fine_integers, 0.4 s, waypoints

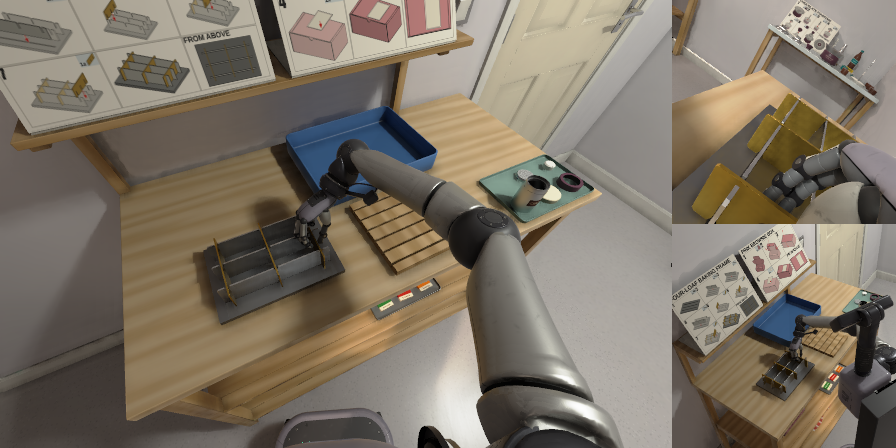R 486 18 57, -32 2 -95, -32 94 13, 13, tips 12 26 104, 20 52 105, 5 52 105, -9 35 52. Base. Head -4 53. Camera 126 -6 590, 60 -4 -80, -7 -100 0
48564,1817,5681,4872,-27754,-1119,1297,1247,2628,10396,2036,5162,10474,515,5209,10492,-875,3468,5163,0,0,0,-667,9204

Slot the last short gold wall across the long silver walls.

48480,1755,8608,4873,-27758,-1119,1731,1252,2311,10398,2036,5510,10472,512,5478,10491,-875,3368,5563,9,-4,-4,-674,9204
